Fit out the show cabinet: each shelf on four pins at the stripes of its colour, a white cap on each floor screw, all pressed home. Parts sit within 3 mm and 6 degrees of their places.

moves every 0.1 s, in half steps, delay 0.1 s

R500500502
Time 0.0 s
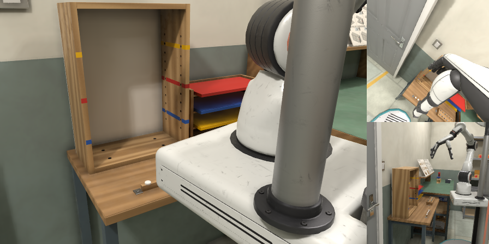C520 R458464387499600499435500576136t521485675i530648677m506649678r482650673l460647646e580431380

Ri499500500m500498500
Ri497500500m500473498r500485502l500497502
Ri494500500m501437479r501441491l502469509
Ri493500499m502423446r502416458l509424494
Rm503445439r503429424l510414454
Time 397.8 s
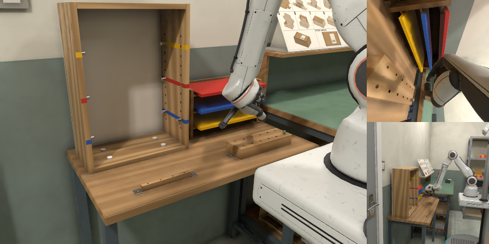C520 R568588512570560538467480592000t525553655i526579657m509562600r486558589l470557580e559457425

R410474442503484468500
R411474444504482469500
R413476445504482469500
R410476446504484469500
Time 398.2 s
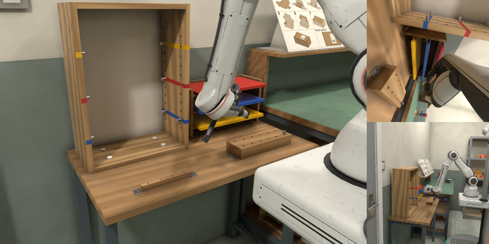C520 R548581500576541550451486586000t525553655i526579657m509562600r486558589l470557580e546459416

R406474451504484469500
R407472458504484469500
R406472466506484470500
R401470477506484470500
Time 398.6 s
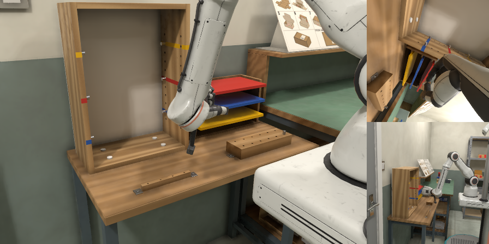C520 R528575491576521561438496579000t525553655i526579657m509562600r486558589l470557580e535462408

R402470491507486468500
R405470507507486468500
R406470521508486466500
R415470531508488466500
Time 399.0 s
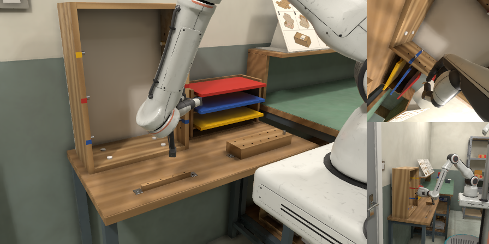C520 R506567491572499570431509572000t525553655i526579657m509562600r486558589l470557580e526467403

R427472538511488465500
R445478542511490465500
R467484542510492467500
R485490535508494471500
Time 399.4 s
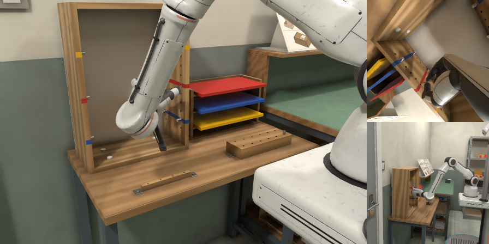C520 R490561499564476573431522568000t525553655i526579657m509562600r486558589l470557580e521475405

R502496525508496477500
R513500516504496486500
R515500511502498494500
R511498505
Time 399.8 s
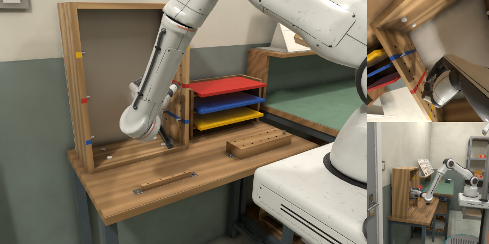C520 R490560504558464573433530568000t525553655i526579657m509562600r486558589l470557580e520480410

R507498503
hold
hold
R504498500
hold
